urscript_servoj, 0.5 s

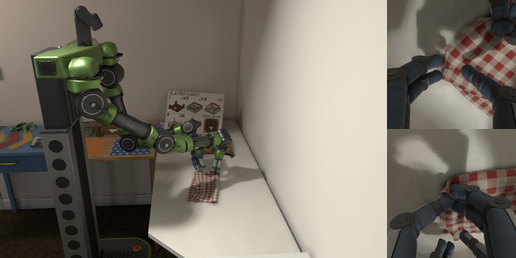R joints -25 45 41 34 -75 122, 625 107 23, -18 -6 -98, -15 -98 9, 0, tips 0 -5 142, 12 6 145, -12 6 145. L joints -7 5 105 29 -83 124, 538 123 36, 9 7 -99, 43 -90 -2, 24, tips 0 21 145, 12 -20 147, -12 -19 146. Torso joints 583. Base. Camera 427 -1431 914, 5 92 -38, 100 -5 0
servoj([-0.4439, 0.7937, 0.7173, 0.5998, -1.3041, 2.1322]) # right
rq_move(255) # right
set_thumb([0.000, -0.005, 0.142]) # right
set_index([0.012, 0.006, 0.145]) # right
set_middle([-0.012, 0.006, 0.145]) # right
servoj([-0.1247, 0.0955, 1.8355, 0.5022, -1.4559, 2.1660]) # left
rq_move(207) # left
set_thumb([0.000, 0.021, 0.145]) # left
set_index([0.012, -0.020, 0.147]) # left
set_middle([-0.012, -0.019, 0.146]) # left
set_torso([0.583])
set_base([0.000, 0.000, 0.0000])

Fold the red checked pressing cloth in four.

servoj([-0.4421, 0.8047, 0.6921, 0.6061, -1.3004, 2.1269]) # right
set_thumb([0.000, 0.001, 0.140]) # right
set_index([0.012, -0.001, 0.142]) # right
set_middle([-0.012, -0.001, 0.142]) # right
servoj([-0.1223, 0.1325, 1.8283, 0.4937, -1.5086, 2.2626]) # left
rq_move(195) # left
set_thumb([0.000, 0.024, 0.146]) # left
set_index([0.012, -0.023, 0.147]) # left
set_middle([-0.012, -0.023, 0.147]) # left
set_base([0.000, 0.000, 0.0004])
